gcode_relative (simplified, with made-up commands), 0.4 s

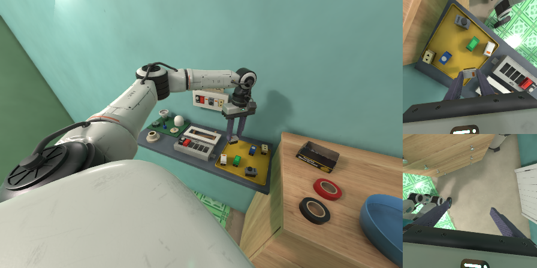R 307 -523 1064, 0 0 -100, 0 -100 0, 128. L 533 367 949, 0 0 -100, -95 31 0, 39. Base. Head 53 38. Camera 122 69 1342, 47 63 -61, 80 -60 0

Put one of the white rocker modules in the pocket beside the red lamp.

T2 G91 G1 X-42.4 Y34.1 Z17.3 A0.0 B-2.0 C-33.7 S29.5
